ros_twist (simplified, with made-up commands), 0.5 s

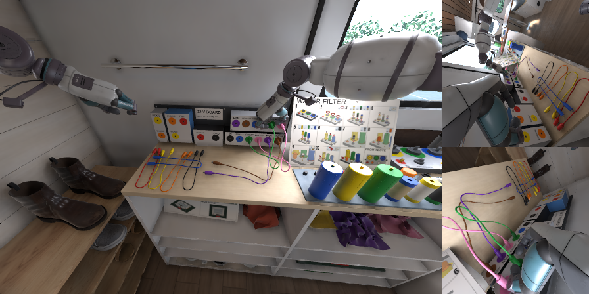R 869 -234 144, 42 -38 -82, 8 92 -38, 14, tips 24 34 133, 26 82 135, 8 55 97. L 757 335 253, 64 -6 -76, 9 100 0, 14, tips 24 -34 133, 26 -83 135, 8 -54 93. Base. Head 0 35. Camera 264 0 455, 81 0 -58, 0 -100 0

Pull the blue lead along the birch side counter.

right_twist: {linear: {x: -0.014, y: 0.021, z: 0.044}, angular: {x: 0.00, y: 0.00, z: 0.00}}
right_gripper: {position: 0.013}
right_thumb: {thumb_x: 0.000, thumb_y: 0.000, thumb_z: 0.000}
right_index: {index_x: 0.000, index_y: 0.000, index_z: 0.000}
right_middle: {middle_x: 0.000, middle_y: -0.002, middle_z: -0.011}
left_twist: {linear: {x: 0.000, y: 0.000, z: 0.000}, angular: {x: 0.00, y: 0.00, z: 0.00}}
left_gripper: {position: 0.014}
left_thumb: {thumb_x: 0.000, thumb_y: 0.000, thumb_z: 0.000}
left_index: {index_x: 0.000, index_y: 0.000, index_z: 0.000}
left_middle: {middle_x: 0.000, middle_y: 0.000, middle_z: 0.000}
cmd_vel: {linear: {x: 0.000, y: 0.000}, angular: {z: 0.000}}
head: {pan: 0.00, tilt: 0.00}
